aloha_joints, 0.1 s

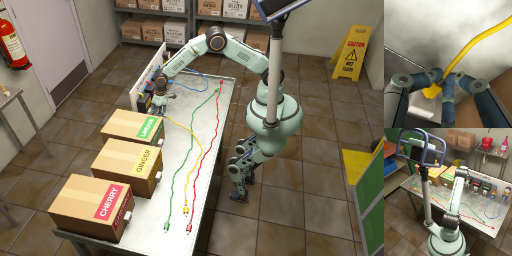R joints -28 44 80 -1 42 -78, 525 303 60, 8 10 -99, -27 96 8, 4, tips 0 -17 146, 1 3 145, -8 5 145. Torso joints 275. Base. Camera -135 1392 1154, 28 -67 -69, -93 -38 0
[-0.485, 0.763, 1.402, -0.015, 0.733, -1.356, 0.03, 0.000, -0.017, 0.146, 0.001, 0.003, 0.145, -0.008, 0.005, 0.145, 0.275, 0.000, 0.000, 0.000]

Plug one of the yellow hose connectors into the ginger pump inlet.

[-0.478, 0.791, 1.347, -0.012, 0.755, -1.365, 0.22, 0.000, 0.012, 0.127, -0.030, -0.017, 0.112, 0.025, -0.014, 0.114, 0.275, 0.000, 0.000, 0.000]
